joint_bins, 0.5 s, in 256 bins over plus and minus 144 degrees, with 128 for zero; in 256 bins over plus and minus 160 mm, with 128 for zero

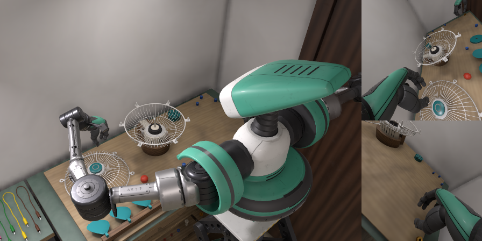R joints 62 109 -101 124 58 -16 22, 307 -407 80, 0 2 -100, 98 20 0, 30, tips 15 24 124, 24 69 125, 6 69 125, -10 40 66, -21 39 60. L joints 78 63 -75 86 107 -64 -43, 528 272 234, 0 1 -100, -50 87 1, 26, tips 15 -26 124, 24 -67 125, 6 -67 125, -10 -40 66, -21 -39 59. Torso joints 350. Base. Camera -349 637 1159, 56 -49 -67, -64 -77 4

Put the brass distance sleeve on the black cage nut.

128 129 124 121 172 132 78 80 128 128 128 128 128 128 128 128 128 128 128 128 128 128 128 128 128 128 128 128 128 128 70 128 128 128 128 128 128 128 128 128 128 128 128 128 128 128 128 128 128 128
